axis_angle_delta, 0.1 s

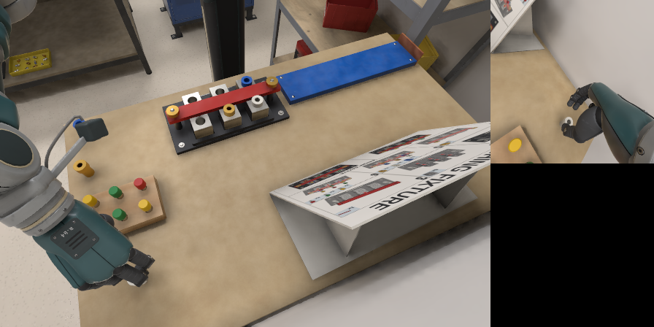R 634 -405 958, 0 1 -100, 90 44 0, 36, tips 15 21 124, 24 72 125, 7 73 125, -10 41 66, -21 40 59. Base. Camera 757 -259 1386, -43 17 -89, 37 93 0

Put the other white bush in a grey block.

position: 2.4 -2.3 -2.3; rotation: -0.06 -0.06 -1.00 4.5; gripper: 3.6; thumb: -0.1 0.0 0.0; index: 0.0 0.0 0.0; middle: 0.0 -0.1 0.0; little: 0.0 0.0 0.0
base: 0.0 0.0 0.0
